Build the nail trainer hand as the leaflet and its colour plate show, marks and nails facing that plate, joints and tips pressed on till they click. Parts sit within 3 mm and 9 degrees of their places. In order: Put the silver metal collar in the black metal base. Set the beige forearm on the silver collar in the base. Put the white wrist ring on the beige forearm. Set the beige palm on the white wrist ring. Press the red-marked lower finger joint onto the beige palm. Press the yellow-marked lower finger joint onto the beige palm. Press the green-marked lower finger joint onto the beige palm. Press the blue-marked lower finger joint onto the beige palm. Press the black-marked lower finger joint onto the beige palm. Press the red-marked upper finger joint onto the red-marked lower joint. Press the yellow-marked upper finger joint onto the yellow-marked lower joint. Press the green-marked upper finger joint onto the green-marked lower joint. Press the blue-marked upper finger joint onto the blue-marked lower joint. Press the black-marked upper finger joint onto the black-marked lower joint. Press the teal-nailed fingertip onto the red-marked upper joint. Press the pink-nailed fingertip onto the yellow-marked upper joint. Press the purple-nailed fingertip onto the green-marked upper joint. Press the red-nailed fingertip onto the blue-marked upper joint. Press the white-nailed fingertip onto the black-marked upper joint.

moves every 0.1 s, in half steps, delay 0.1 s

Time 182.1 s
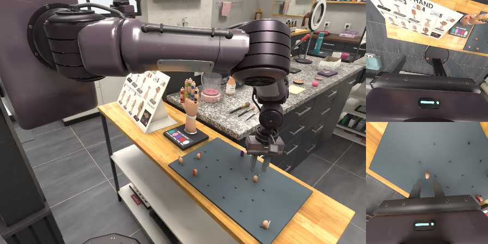C530 R569636400500600500400500503030e534523350 L442542502500600500571500429110e368467486

R498544500
R498534498
R496522499
R498510498
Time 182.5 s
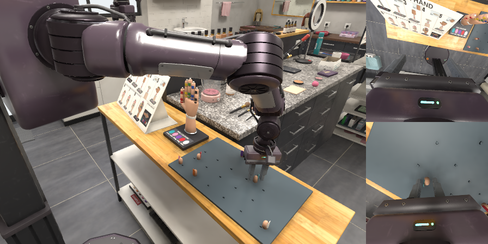C530 R569644401499600500400499502030e534527353 L442542502500600500571500429110e368467486

hold
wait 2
R498498500500500500470
hold
hold
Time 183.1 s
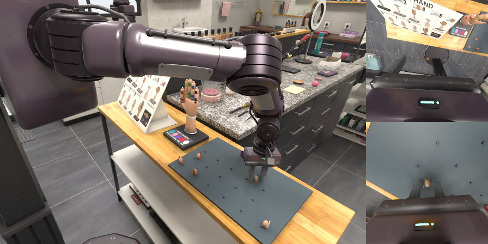C530 R570644401500600500400500502030e534527354 L442542502500600500571500429110e368467486

hold
hold
hold
R498480498
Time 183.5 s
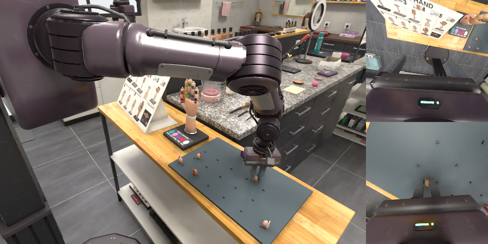C530 R570644401500600500400500502016e534527354 L442542502500600500571500429110e368467486

R498448498
R498416498
R496392499
R493380506500504500500
